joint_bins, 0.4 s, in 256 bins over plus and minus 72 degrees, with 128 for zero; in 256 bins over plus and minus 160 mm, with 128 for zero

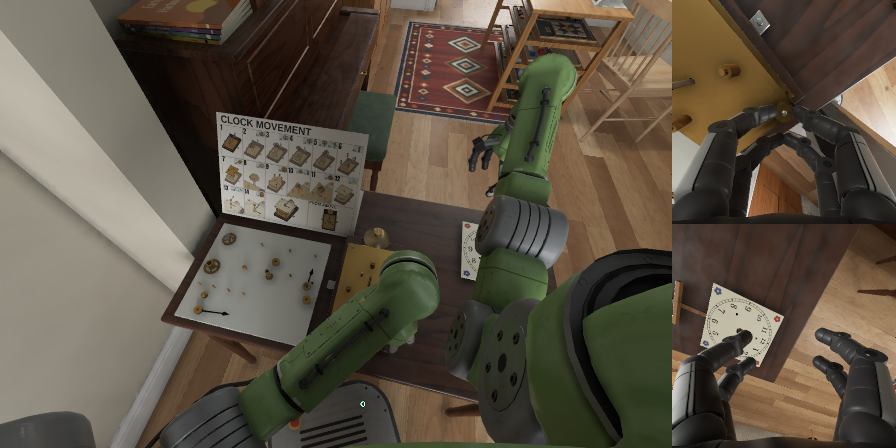R joints 35 24 67 21 58 -145 23, 521 -500 204, 0 0 -100, 100 0 0, 69, tips 18 -43 146, 18 43 147, -18 43 147, -18 -43 147. L joints -66 -33 96 43 51 -136 141, 238 -148 113, 0 0 -100, -91 -41 0, 15, tips 18 16 146, 18 -16 146, -18 -5 146, -18 5 146. Torso joints 690. Base. Camera 103 -18 745, 55 -12 -82, -21 -98 0

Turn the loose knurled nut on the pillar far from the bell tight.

128 128 128 128 128 128 128 141 128 128 128 128 128 128 128 128 128 128 128 128 130 130 124 131 130 126 107 0 128 105 113 128 159 105 128 157 101 128 99 101 128 128 128 128
